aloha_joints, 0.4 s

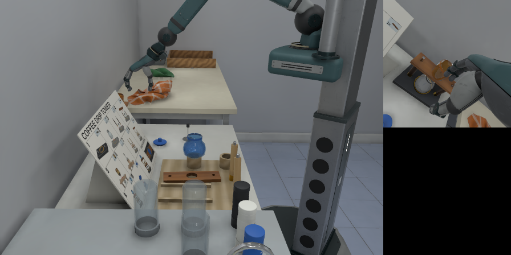R joints -34 53 87 2 0, 600 386 235, 1 0 -100, 83 56 1, 67, tips 15 6 124, 24 88 125, 6 88 125. Torso joints 753. Base. Camera -341 1360 600, 53 -76 -37, -82 -58 2
[-0.599, 0.923, 1.524, 0.042, 0.001, 0.70, 0.015, 0.006, 0.124, 0.024, 0.088, 0.125, 0.006, 0.088, 0.125, 0.753, 0.000, 0.000, 0.000]

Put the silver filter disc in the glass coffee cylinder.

[-0.588, 0.848, 1.865, -0.215, -0.002, 0.70, 0.015, 0.005, 0.124, 0.024, 0.087, 0.125, 0.006, 0.088, 0.125, 0.753, 0.000, 0.000, 0.000]
